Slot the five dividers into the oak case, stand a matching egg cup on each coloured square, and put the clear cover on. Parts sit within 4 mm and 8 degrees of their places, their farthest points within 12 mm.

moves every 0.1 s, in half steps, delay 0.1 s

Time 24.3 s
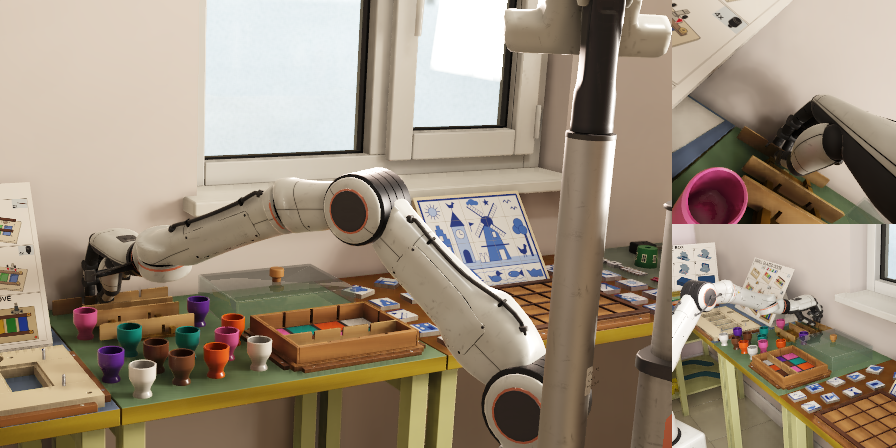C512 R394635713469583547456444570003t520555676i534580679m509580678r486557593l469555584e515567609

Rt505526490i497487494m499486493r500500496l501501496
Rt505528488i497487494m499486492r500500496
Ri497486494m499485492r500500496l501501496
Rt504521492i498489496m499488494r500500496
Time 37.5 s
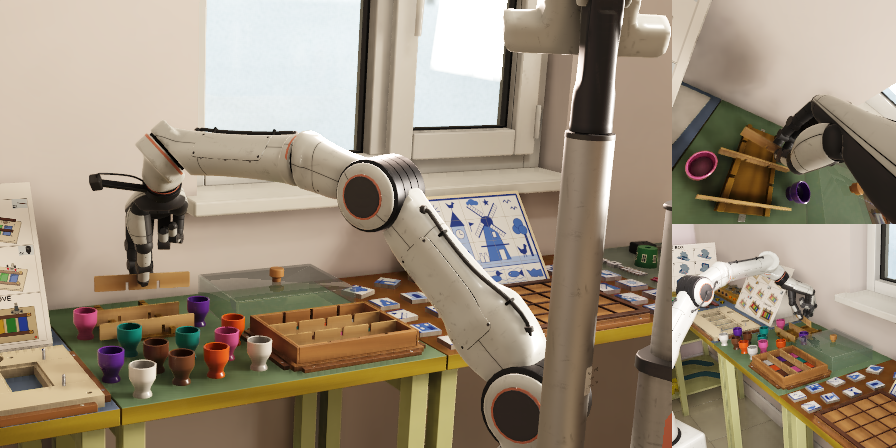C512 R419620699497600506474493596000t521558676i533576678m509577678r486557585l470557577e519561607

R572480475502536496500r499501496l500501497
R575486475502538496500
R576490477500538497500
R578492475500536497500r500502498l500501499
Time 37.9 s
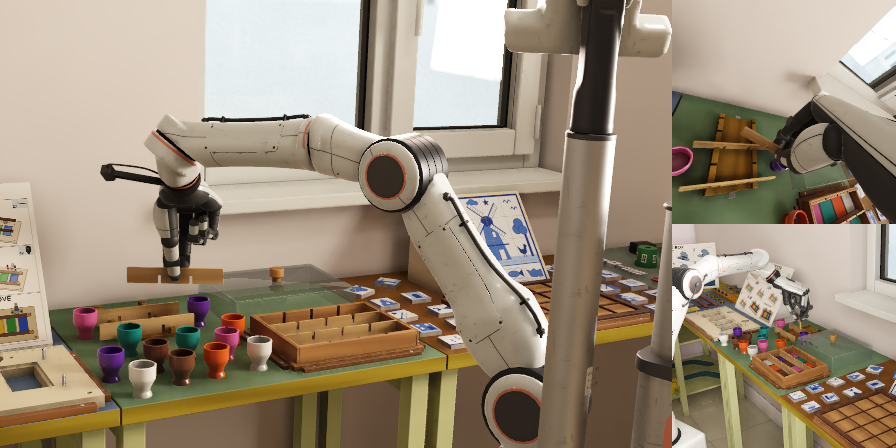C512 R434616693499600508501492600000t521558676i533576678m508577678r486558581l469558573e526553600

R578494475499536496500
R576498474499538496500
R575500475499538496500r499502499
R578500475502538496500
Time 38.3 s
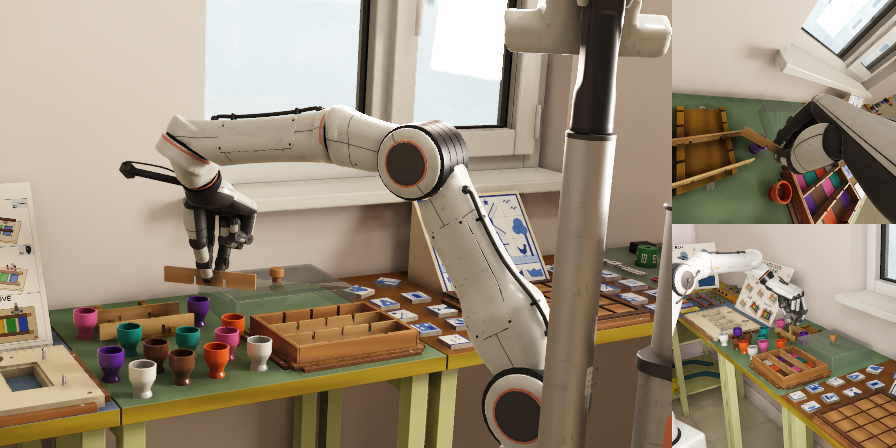C512 R450615688501600508528492596000t521558676i533576678m508577678r486560580l469559573e532547596

R578500475502538496500
R578502475499538496500
R576504477499538496500
R576506477500538497500
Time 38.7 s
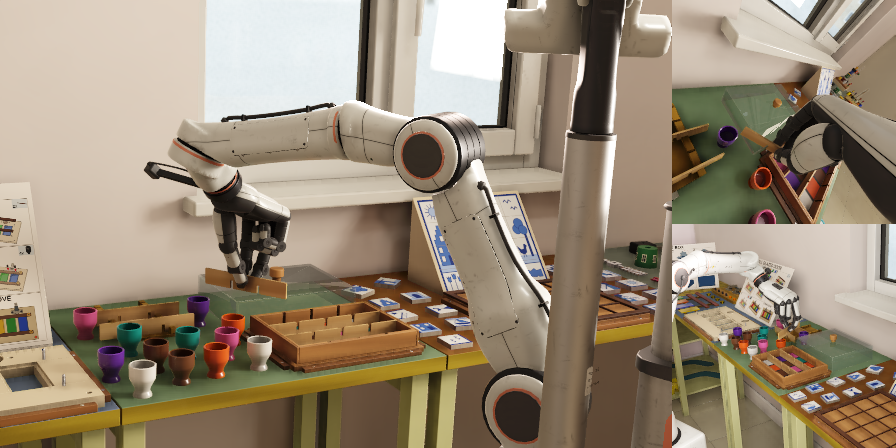C512 R467615683504600508553491584000t521558676i533576678m508577678r485561579l469559572e537544593

R578508475500538497500
R576510477500538497500
R575516478500538497500
R569522480499536496500
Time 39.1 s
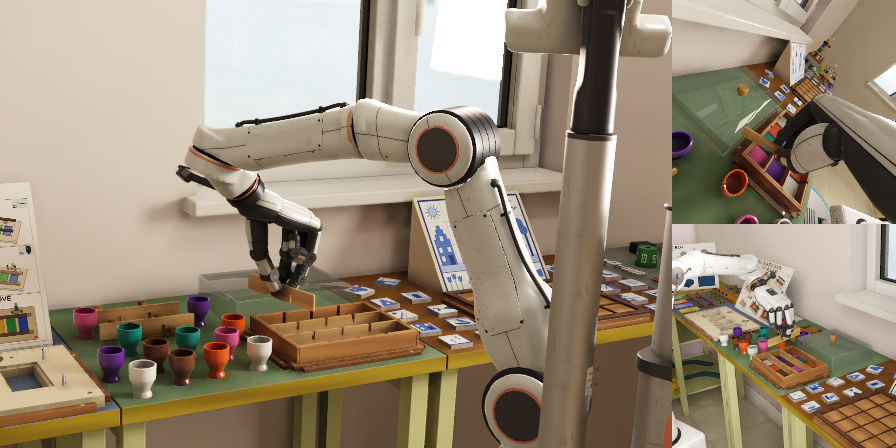C512 R482617677506600508575490566000t521558676i533576678m508577678r485561579l469559572e542541591

R553526484499530496500
R532530490499522499500
R517526495499512499500
hold
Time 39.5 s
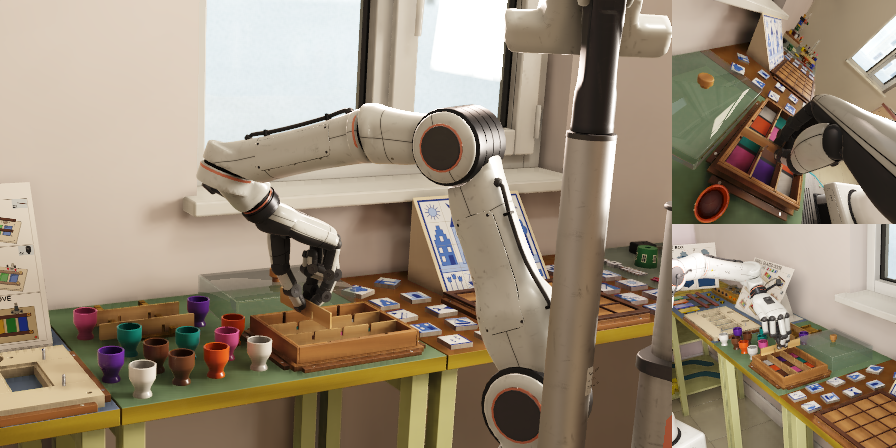C512 R492623674508599506586490550000t521558676i533576678m508577678r485561579l469559572e543541591

R504502499499502499500
hold
hold
R501500499
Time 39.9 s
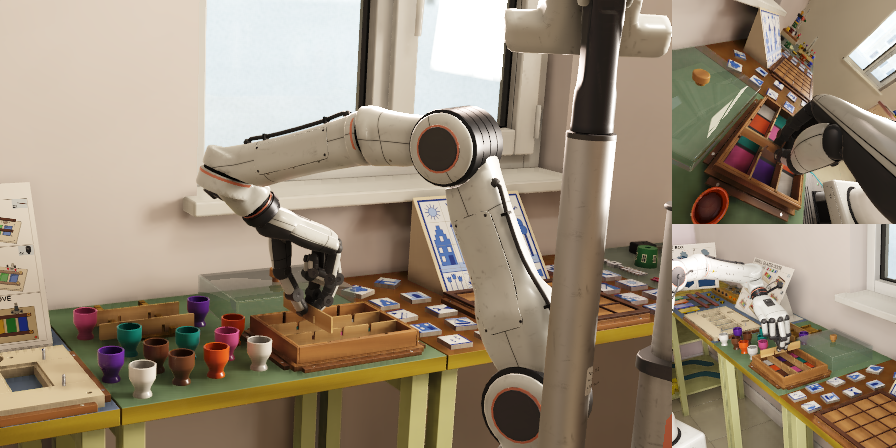C512 R492624674509599505587490549000t521558676i533576678m508577678r485561579l469559572e543541592

R500506497500502503500
R500510497501504504500
R501510499
R503508500t502529487
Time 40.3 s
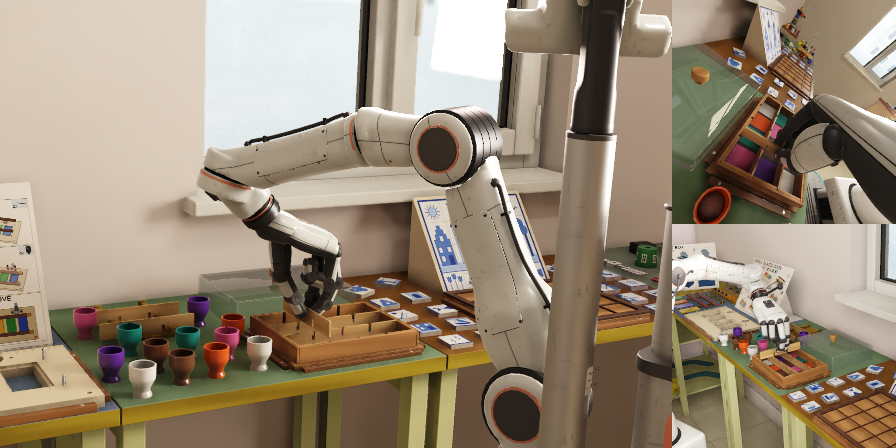C512 R492626674507600506588491547000t521558676i533576678m508577678r485561579l469559572e543541592

R500506500
hold
R500500497
R503500497
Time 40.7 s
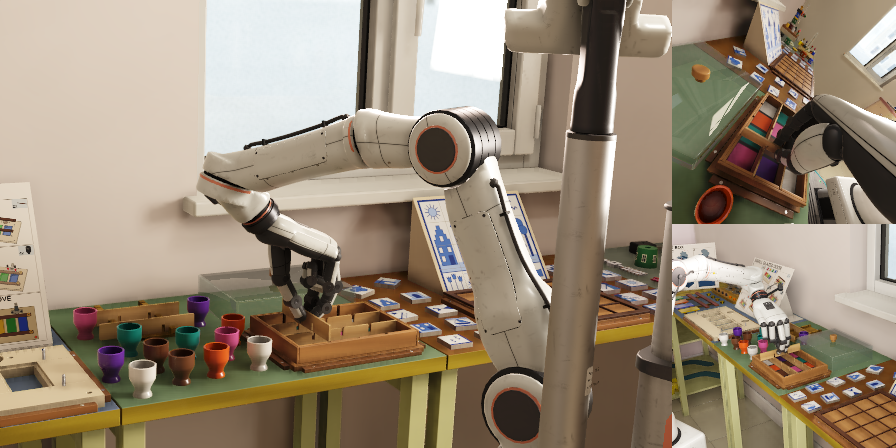C512 R492627674507600506588491547000t521558676i533576678m508577678r485561579l469559572e542542592

R506500500
R507500502
R503502503
hold
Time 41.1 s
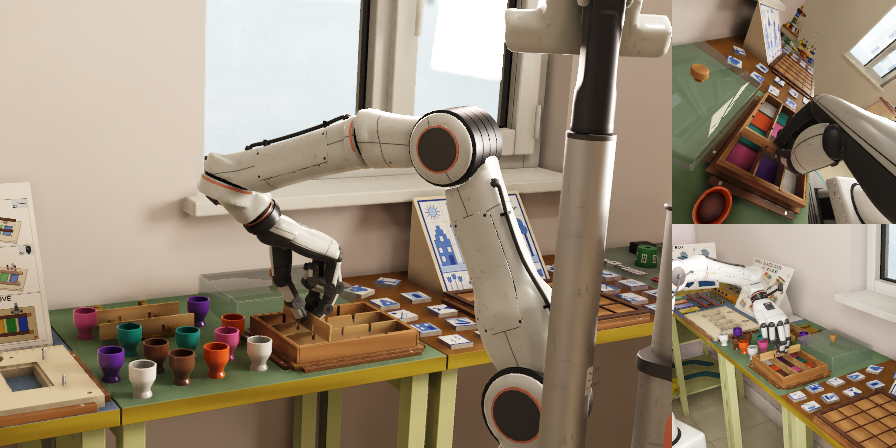C512 R492628674507600506588491547000t521558676i533576678m508577678r485561579l469559572e543541592

R500504500
R500506497
R501508499
R501508499
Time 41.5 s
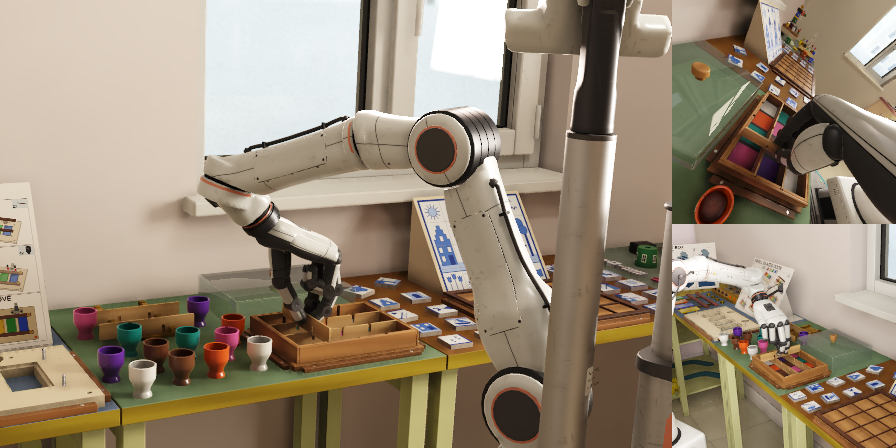C512 R492629674507600506588491547000t521558676i533576678m508577678r485561579l469559572e542542593

R501510499
R501510499
R503508500
R503508500
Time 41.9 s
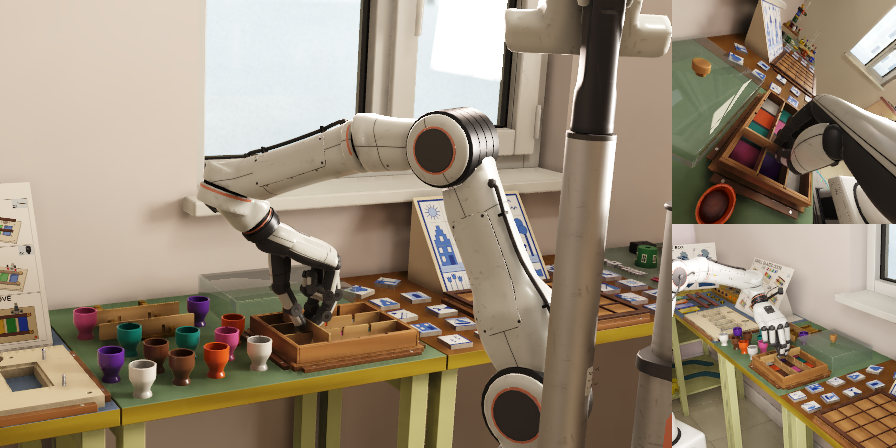C512 R492631674507600506588491547000t521558676i533576678m508577678r485561579l469559572e542542593

R503510500
R501510499
R501510499
R501506499
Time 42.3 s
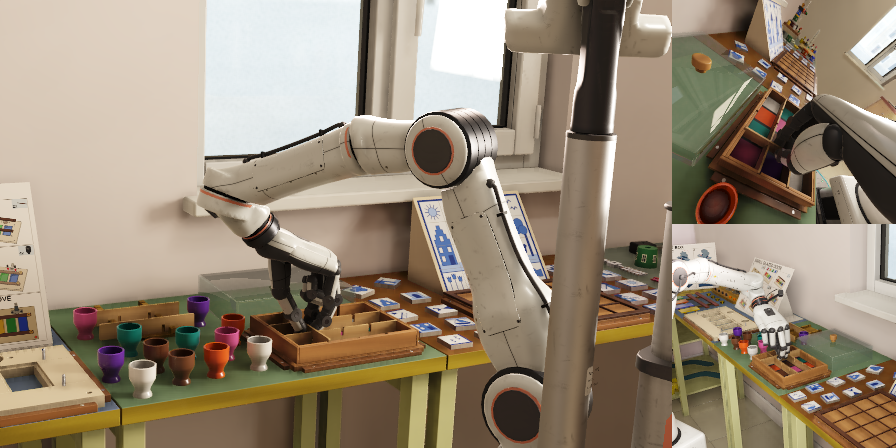C512 R492633674507600506588491547000t521558676i533576678m508577678r485561579l469559572e541542593

hold
R503500500
hold
hold
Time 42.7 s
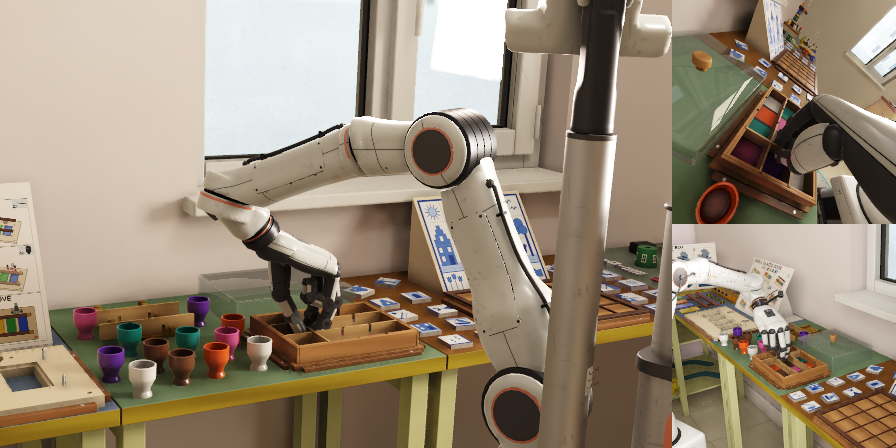C512 R492634674507600506588491547000t521558676i533576678m508577678r485561579l469559572e541542593

R501498499t501518493i498490496m500491495
Rt500503499i500498499m500498499
Rt500499500i500501500m500501500
R503496500t500499500i500501500m500501500
Rt500499500i499502500m500502500
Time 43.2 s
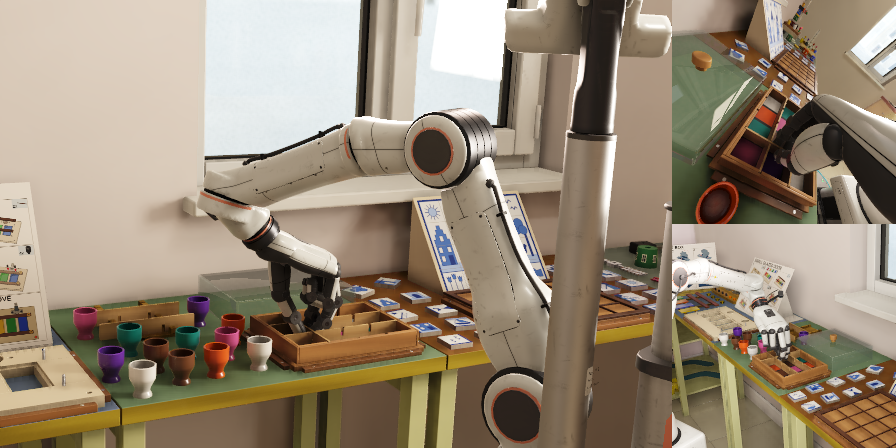C512 R492634674507600506588491547000t521556676i534577678m508578678r485561579l469559572e541542593

R501490499t500498500i500502500m500502500
R501474499500498500500t500492500i500508500m500507500r500498503l501498503
R500456500500496500500t501488500i500511500m500510500r500499505l501497504
R487454504500488500500i500509500r501496507l501497508
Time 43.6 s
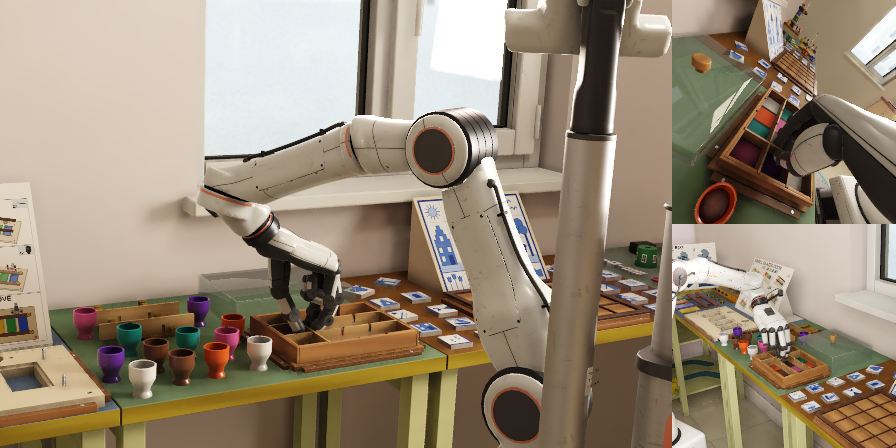C512 R492632674507600506587491548007t520553676i533581678m508582678r485560580l469559573e542542593

R470462506500478500500r500498508l500499505
R453474511501468499500r500500505l501500503
R440480514501462499500t500500501r500501505l501500502
R436488515501462501500r500500503l501500502
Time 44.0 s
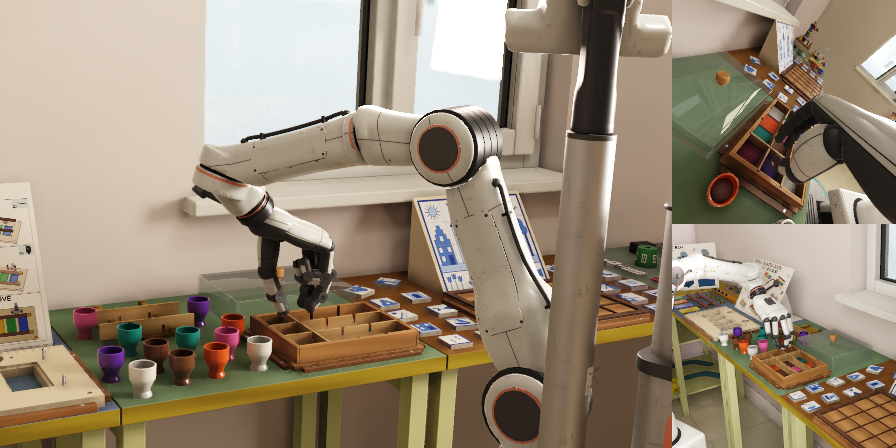C512 R486623676507600507579490561026t521543676i533590678m508590678r486557589l469556580e542541591

R436490515501462501500m501500500r500500503l500500502
R434492517501460501500r500499502l500500502
R431494517501460501500l500500502
R433496515503462503500
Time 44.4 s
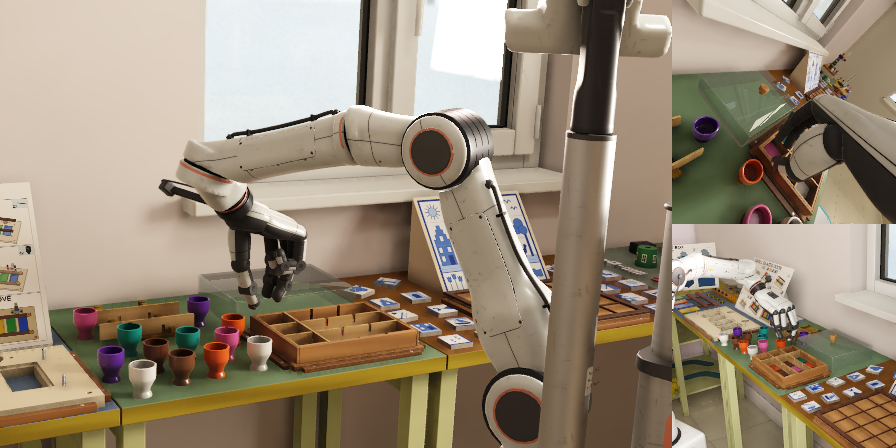C512 R471621679506599509558490581025t521543677i533590678m509590678r486557593l469556583e539542591

R436498515503462503500
R433498515503460503500
R434498517503460503500
R434498517503460503500
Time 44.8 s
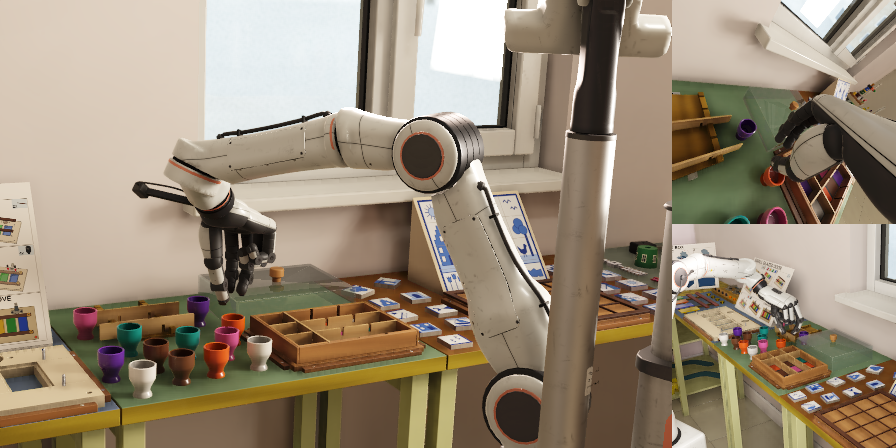C512 R456621683503599511532489594025t521543677i533590678m509590678r486557594l469556584e536544592

R434500517503462503500
R433500515503462503500
R434502517501460501500
R434502517501460501500
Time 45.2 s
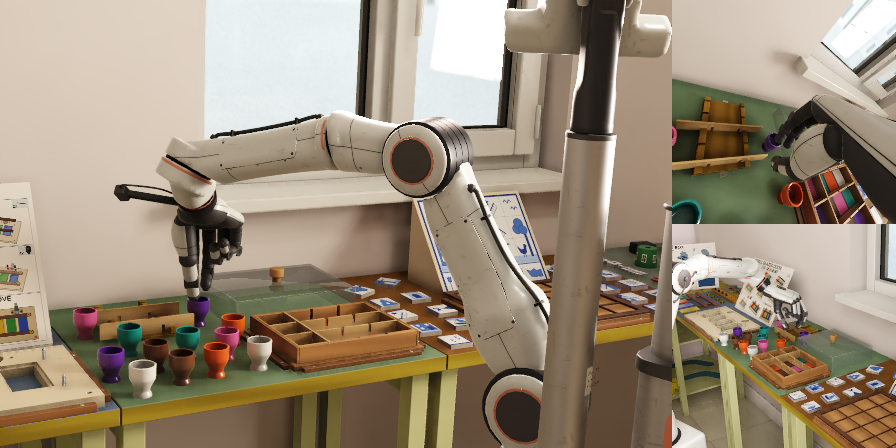C512 R441621687500599512504488599025t521543677i533590678m509590678r486557594l469556584e533546594

R435504518501462504500
R435504518501462504500
R438506518503462503500
R441510516503464503500
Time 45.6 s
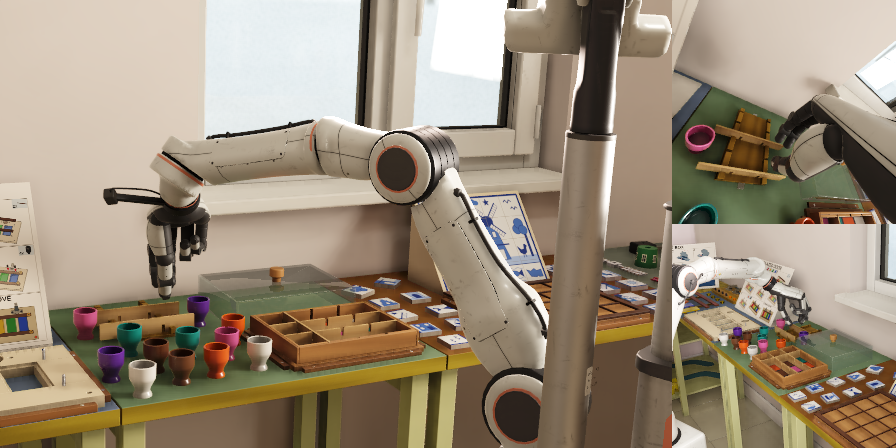C512 R427622691497599512475487596025t521543677i533590678m509590678r486557594l469556584e529550598

R450516513501468504500
R466522510500476503500
R484526506500486503500
R494518503
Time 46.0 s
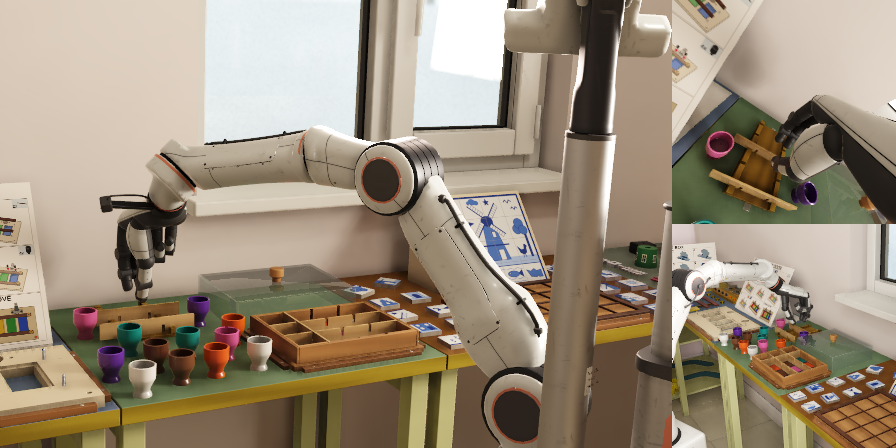C512 R415625694495599512453487587025t521543677i533590678m509590678r486557594l469556584e525555603

hold
R503498500500500503500
hold
hold
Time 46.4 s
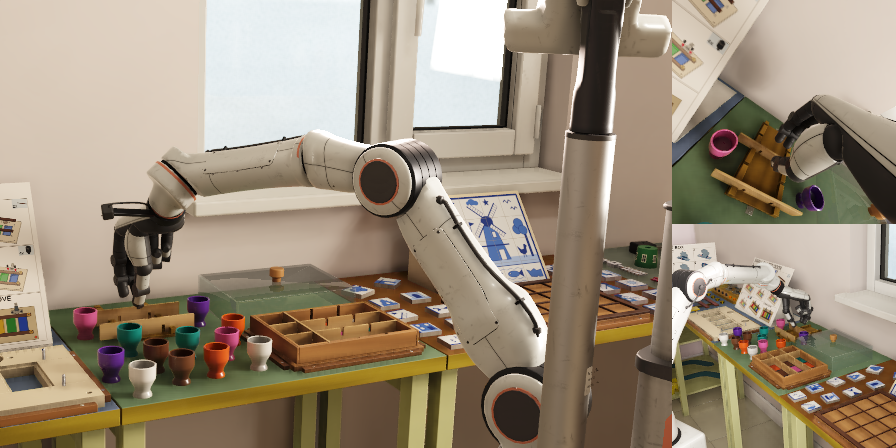C512 R414628694493599512451486586025t521543677i533590678m509590678r486557594l469556584e525555603

R501510499t500504500i500497500m500497500
R503520497t500506500i500495500m500494500
R503528497t500506500i500495500
R501524499t500506500i500494500m500494500
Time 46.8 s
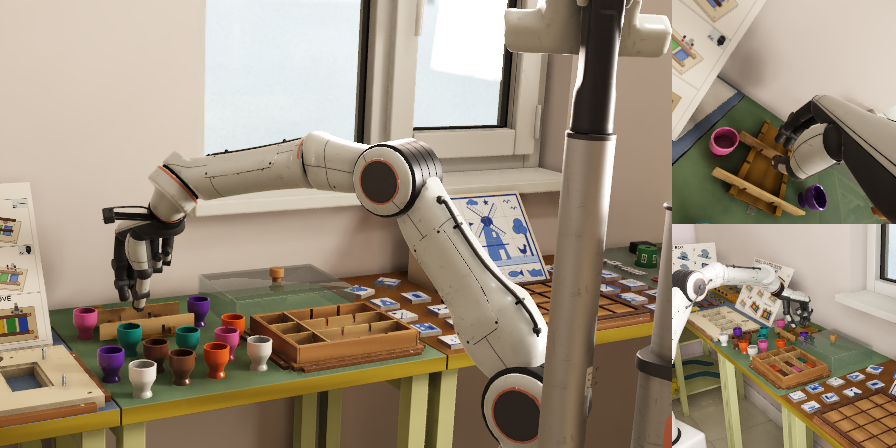C512 R415630694493599512451486586019t521547677i533587678m509587678r486557594l469556584e525555603

R503520500t500505500i500494500m500494500
R503512500t500505500i500494500m500494500
Rt500505500i500494500m500494500
R501500499t500506500i500494500m500494500
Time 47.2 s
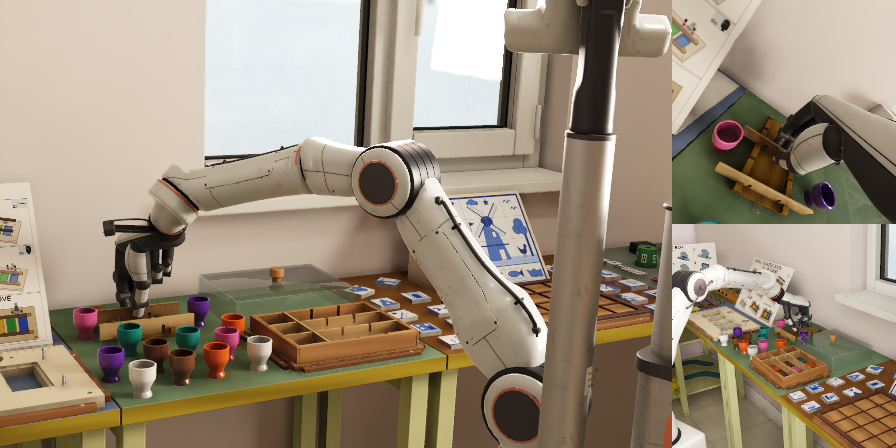C512 R415635694493599512451486586005t522553677i533580678m509579678r486557594l469556584e524555604

Rt500502499i500499499m499498499
Rt501513495i499494497m499494496r500501498l501500499
Rt503526489i497489495m499489493r500500496l501501496
Rt504533485i497485493m499484491r500500496
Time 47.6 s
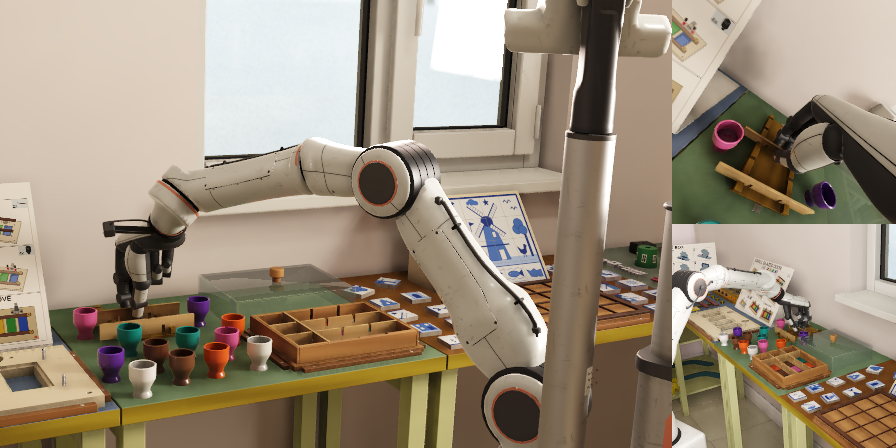C512 R415635694493599512451486586000t521556677i534577678m509577678r486557593l469556584e524556604

Rt504531486r500500496l501501496
R503494500i497485494r500500496l501501497
R503476500500502500500t503531487r500500496l500501497
R503456500500506500500r500501496l500501497
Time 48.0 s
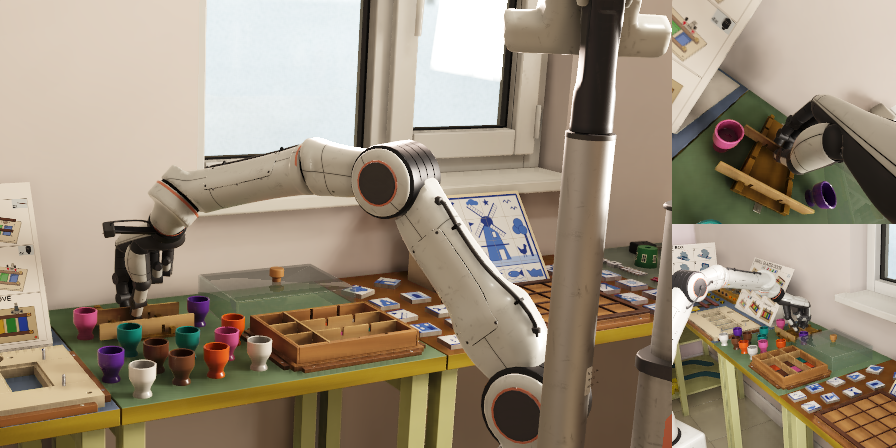C512 R415635694493599512451486586000t522558676i534576677m510576678r486557588l470557579e524555604

R510436499501516501500r500501496l500501497
R523426495500528500500
R543428493500534500500r499501496l500501497
R558438493500536500500
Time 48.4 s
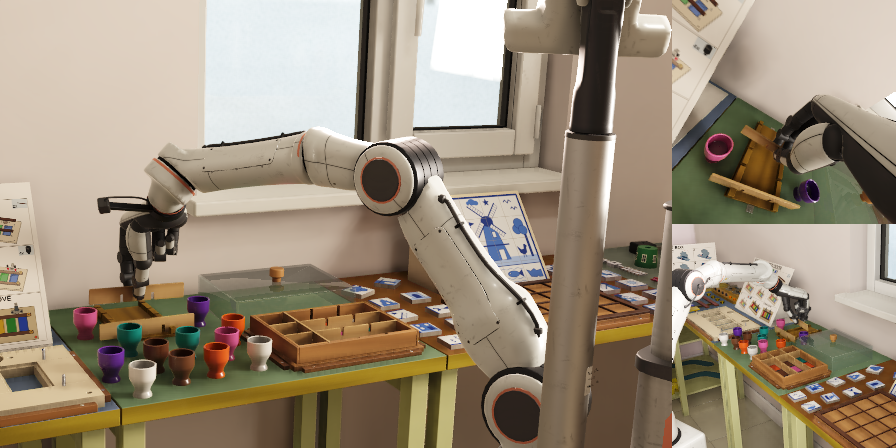C512 R417623694493599513462486591000t522557676i534576678m510576678r486558583l470559575e525554601

R573450491499538499500
R581462488499538499500r500502499l500500499
R584474488499536499500
R587480488497538497500
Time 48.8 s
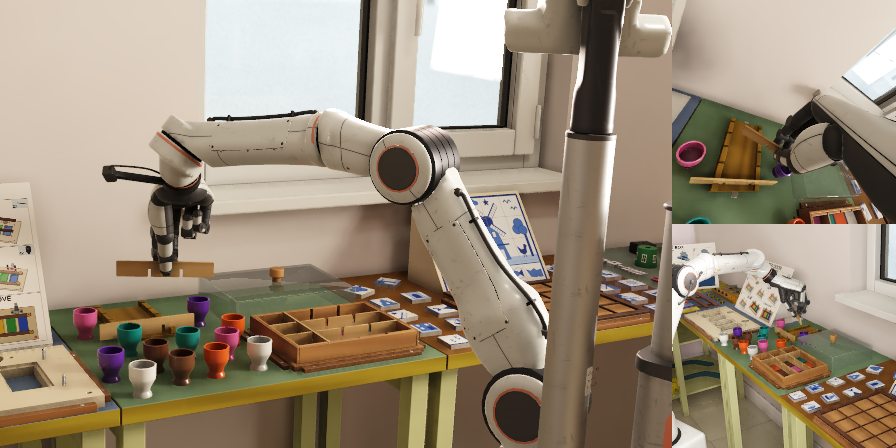C512 R431613692496599513488486598000t522557676i534576678m510576678r486559580l469560573e531548597

R587486488497538497500r499502499
R587492488499538496500
R590494489499538496500
R588496487497538497500
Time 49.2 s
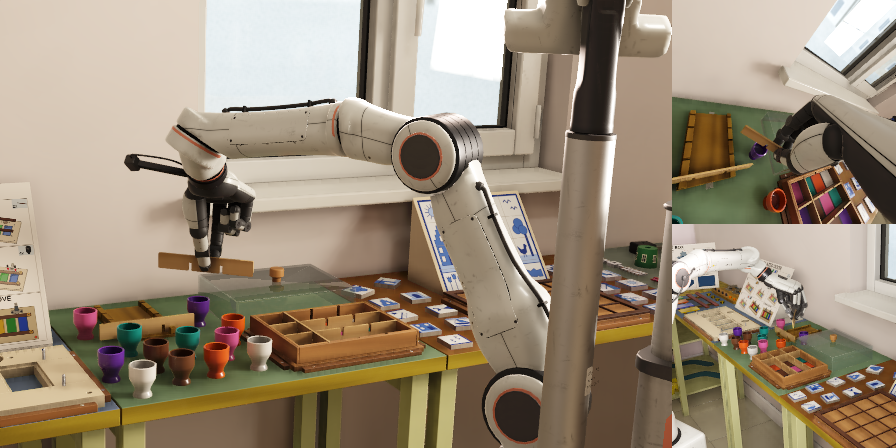C512 R449609689499599513516487598000t522558676i534576678m510576678r485561579l469560572e537544593

R590498489497538497500
R590502489497538497500
R587506488497536497500
R590506489499538496500
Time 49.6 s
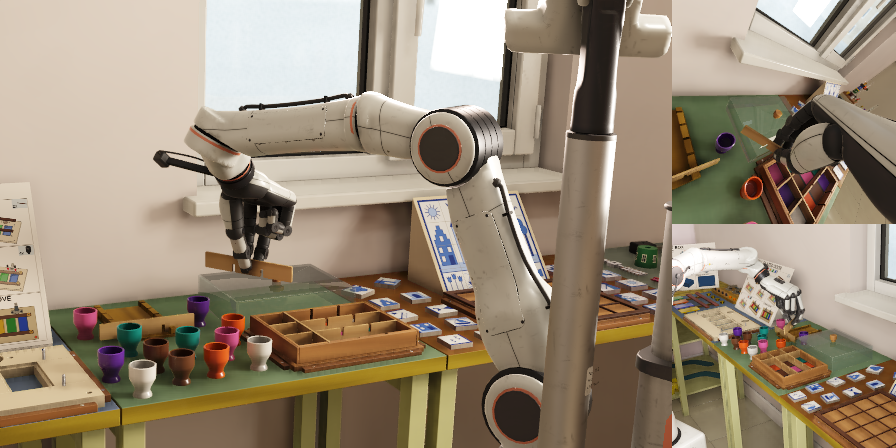C512 R468609686502599511542489590000t522558676i534576678m510576678r485561579l469560572e543541590

R588508487499538496500
R590514489497538497500
R588522490499538499500
R583528490499538499500
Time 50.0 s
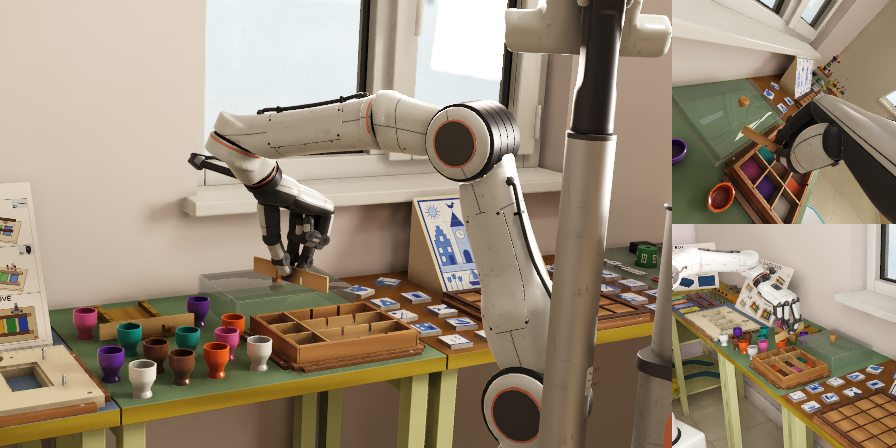C512 R487611683506599509565489575000t522558676i534576678m510576678r485561579l469560572e548539589

R573540491497536497500
R558548493497534497500
R538550495497526497500
R519542497499518499500
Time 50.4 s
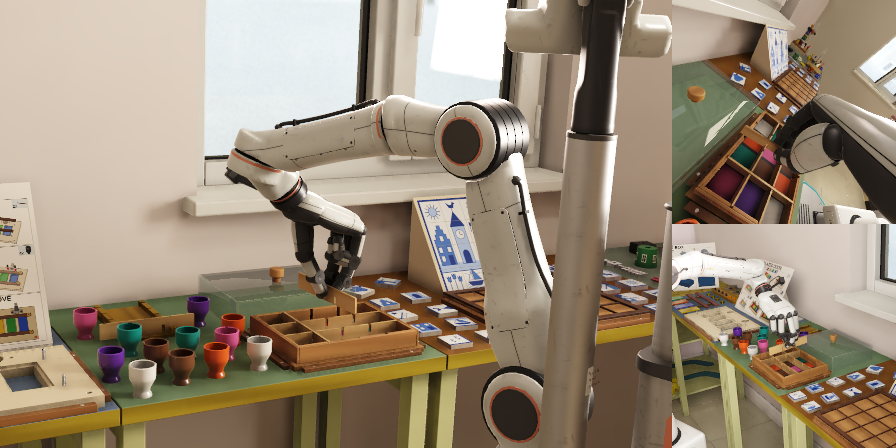C512 R502619681508599507582490556000t522558676i534576678m510576678r485561579l469560572e550538589

R507522499
hold
R503498500t504531487
hold
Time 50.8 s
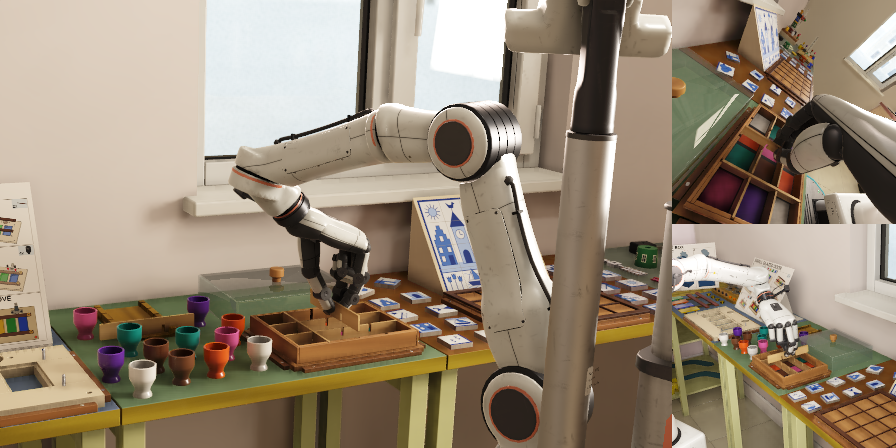C512 R504625681509599506586490549000t522558676i534576678m510576678r485561579l469560572e548539591

R501500499
R503502500497500503500
R504506499494500505500
R504508499
R501508499
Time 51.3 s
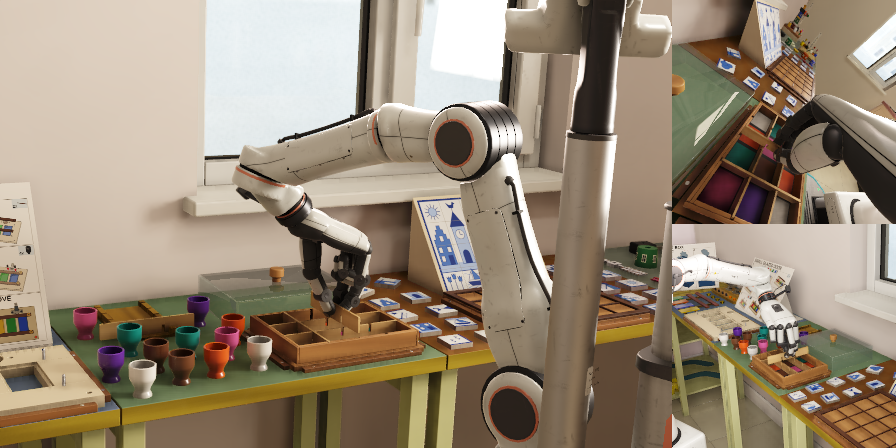C512 R504626681507600503587493549000t522558676i534576678m510576678r485561579l469560572e549539592

R500508500
R499504499
R500502497
R502500496
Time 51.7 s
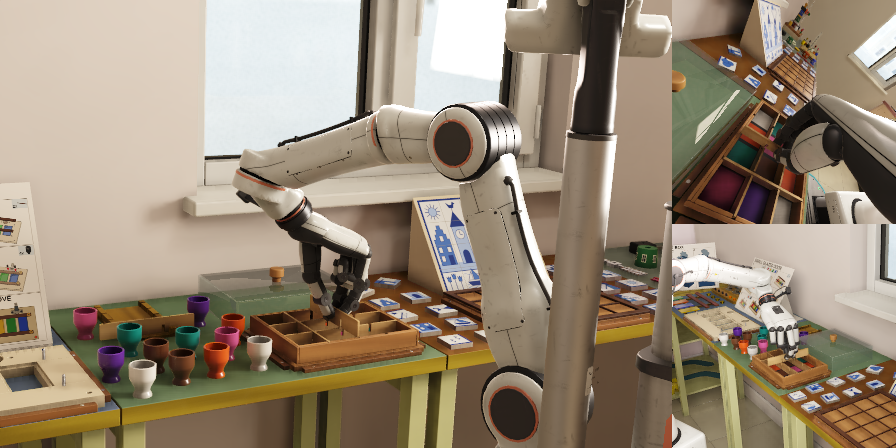C512 R504628681507600503587493549000t522558676i534576678m510576678r485561579l469560572e548539592

R506502497
R506502500
R503500503
R501500504
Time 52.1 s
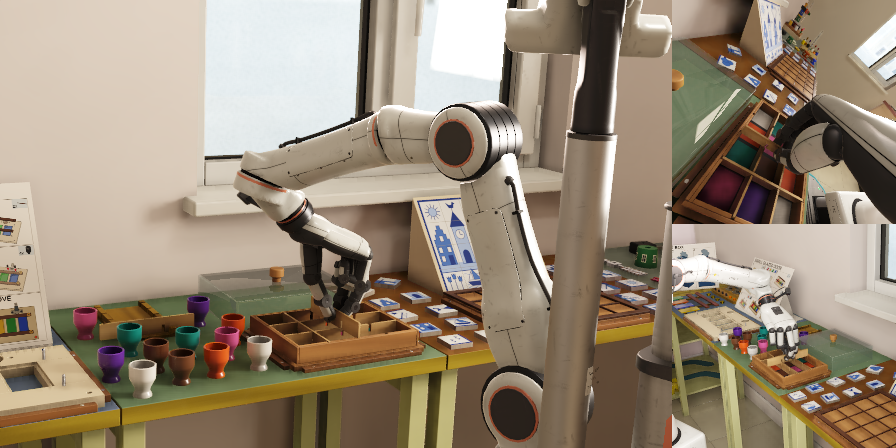C512 R505628681506600503587493549000t522557676i534576678m510576678r485561579l469560572e549539592

R501502501
R501504499
R502508496
R501510499
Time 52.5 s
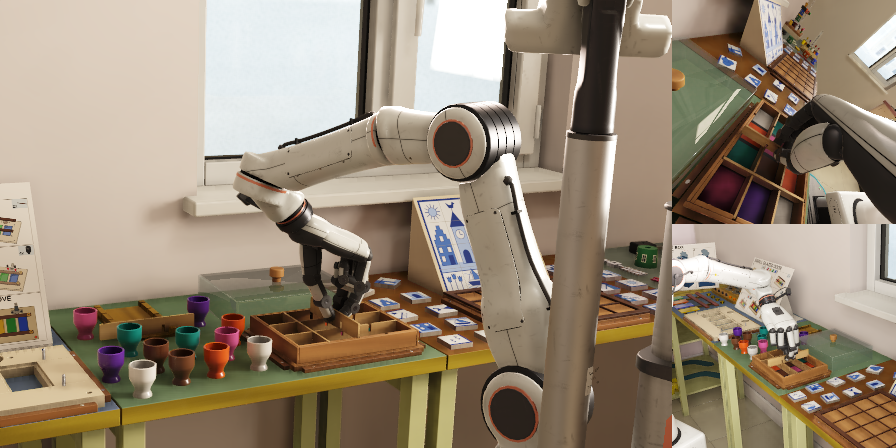C512 R504629681506600503587493549000t522558676i534576678m510576678r485561579l469560572e548540592

R501510499
R501510499
R501510499
R500510500
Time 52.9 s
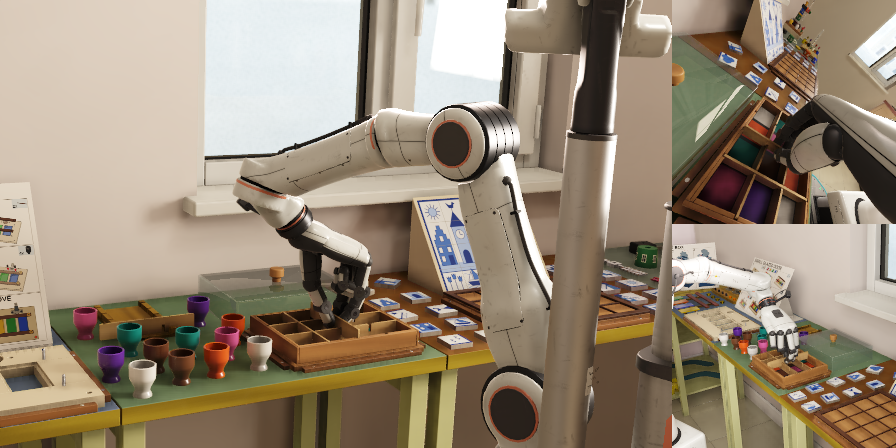C512 R504632681506600503587493549000t522558676i534576678m510576678r485561579l469560572e548540593

R501510499
R501510499
R501510499
R503508500
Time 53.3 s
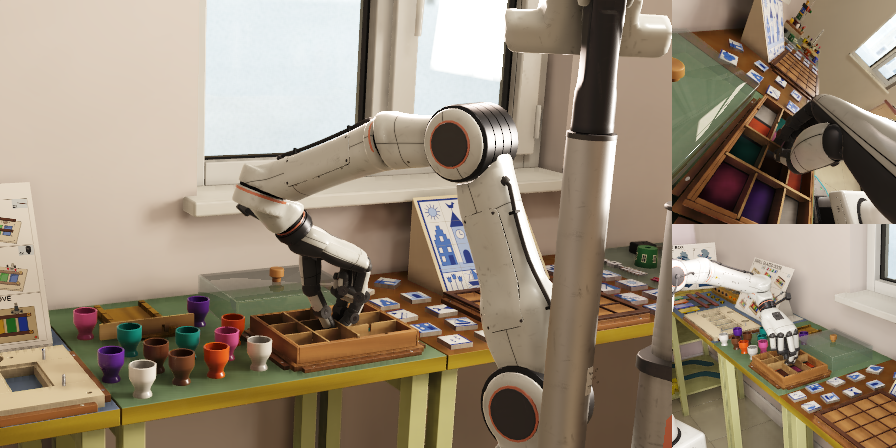C512 R504634681507600503587493549000t522558676i534576678m510576678r485561579l469560572e547540593

R503504500
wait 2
Rt502516494i498492497m498491496
R501498499t499500500i500499500m500499500
Rt500499500i500501500m500501500
